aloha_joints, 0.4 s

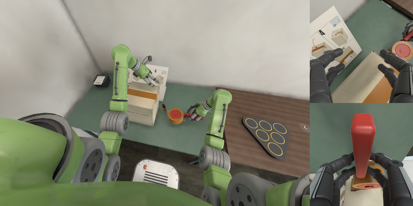R joints 8 -10 60 60 84 -148 -115, 495 -159 120, -3 38 -93, -100 5 5, 15, tips 18 -15 146, 18 16 145, -18 15 146, -18 -16 146. L joints 7 -1 80 50 79 -133 95, 603 142 315, 37 -44 -82, -77 -64 0, 76, tips 18 46 147, 18 -46 146, -18 -45 146, -18 46 147. Torso joints 663. Base. Head 12 55. Camera 105 15 778, 56 12 -82, 21 -98 0
[0.129, -0.026, 1.395, 0.868, 1.376, -2.315, 1.662, 0.61, 0.018, 0.046, 0.147, 0.018, -0.046, 0.146, -0.018, -0.045, 0.146, -0.018, 0.046, 0.147, 0.134, -0.169, 1.044, 1.045, 1.467, -2.585, -2.014, 0.12, 0.018, -0.015, 0.146, 0.018, 0.016, 0.145, -0.018, 0.015, 0.146, -0.018, -0.016, 0.146, 0.663, 0.000, 0.000, 0.000, 0.211, 0.962]

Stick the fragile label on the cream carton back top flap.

[0.129, -0.027, 1.396, 0.868, 1.377, -2.315, 1.662, 0.61, 0.018, 0.046, 0.147, 0.018, -0.046, 0.146, -0.018, -0.046, 0.146, -0.018, 0.046, 0.147, 0.160, -0.117, 0.963, 1.003, 1.576, -2.651, -2.282, 0.00, 0.018, 0.013, 0.130, 0.020, -0.028, 0.114, -0.016, -0.026, 0.117, -0.016, 0.026, 0.119, 0.663, 0.000, 0.000, 0.000, 0.211, 0.961]
